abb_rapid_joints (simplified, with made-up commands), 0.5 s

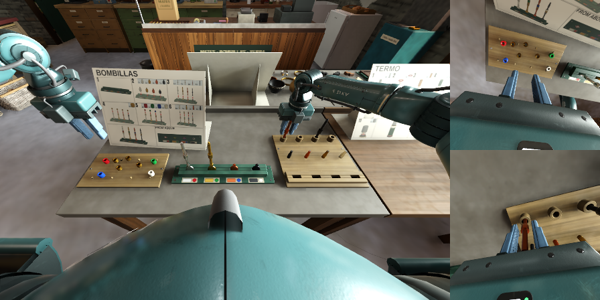R joints 87 37 -98 69 -89 79 -147, 570 -257 65, 0 0 -100, -1 -100 0, 28. L joints 107 73 -101 105 -84 94 -148, 421 377 190, 0 1 -100, 0 -100 -1, 30. Torso joints 369. Base. Head 0 50. Camera 106 0 493, 64 0 -77, 0 -100 0
T_ROB_R: MoveAbsJ [86.9,36.7,-98.4,69.1,-88.7,79.3,-147.2], v10, fine, tool0;
T_ROB_R: g_MoveTo 27.7;
T_ROB_L: MoveAbsJ [107.2,72.7,-100.7,105.3,-83.9,94.3,-147.7], v10, fine, tool0;
T_ROB_L: g_MoveTo 29.8;
Set_torso [369.3];
Set_base [0.0,0.0,0.0];
Set_head [0.1,49.9];

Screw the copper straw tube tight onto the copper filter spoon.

T_ROB_R: MoveAbsJ [86.9,36.6,-98.4,69.1,-88.7,79.3,-147.1], v10, fine, tool0;
T_ROB_R: g_MoveTo 9.7;
Set_base [-0.3,-0.2,0.0];
